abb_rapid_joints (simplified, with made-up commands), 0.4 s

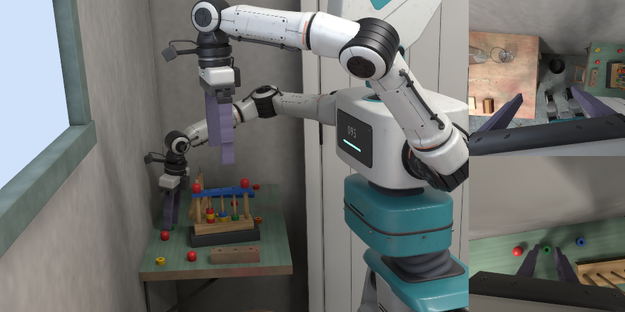R joints 91 62 -109 73 -91 65 -137, 539 -492 24, 15 -9 -98, -50 -87 0, 40. L joints 144 13 -125 65 -36 99 -141, 474 121 415, 0 0 -100, 0 -100 0, 128. Torso joints 385. Base. Camera 674 1291 750, -18 -94 -28, -98 21 -6
T_ROB_R: MoveAbsJ [90.9,61.6,-109.0,73.4,-91.3,65.2,-136.7], v10, fine, tool0;
T_ROB_R: g_MoveTo 39.7;
T_ROB_L: MoveAbsJ [144.1,13.5,-125.4,65.5,-36.5,99.0,-140.8], v10, fine, tool0;
T_ROB_L: g_MoveTo 128.0;
Set_torso [385.4];
Set_base [0.0,0.0,0.0];

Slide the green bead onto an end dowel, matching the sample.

T_ROB_R: MoveAbsJ [90.0,61.3,-109.1,72.9,-91.4,64.2,-136.7], v20, fine, tool0;
T_ROB_R: g_MoveTo 0.0;
Set_base [-0.1,0.0,0.0];
